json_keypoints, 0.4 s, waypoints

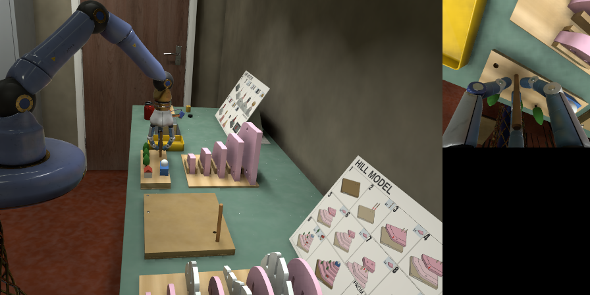R 467 301 69, 0 0 -100, 2 -100 0, 18, tips 0 -18 146, 14 8 146, -14 8 146. Base. Camera 412 -1070 617, 19 91 -36, 98 -17 9
{"arm": {"points": [467.3, 301.1, 189.3, 466.4, 319.5, 69.2, 467.2, 281.8, 69.4], "thumb": [0.0, -18.1, 146.2], "index": [14.0, 8.0, 145.9], "middle": [-14.1, 8.0, 145.9]}, "base": [0.0, 0.0, 0.000]}

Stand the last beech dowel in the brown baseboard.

{"arm": {"points": [467.3, 300.9, 189.4, 466.6, 313.8, 69.4, 467.1, 287.1, 69.5], "thumb": [0.0, -11.1, 146.7], "index": [9.9, 6.0, 146.4], "middle": [-10.0, 6.0, 146.4]}}
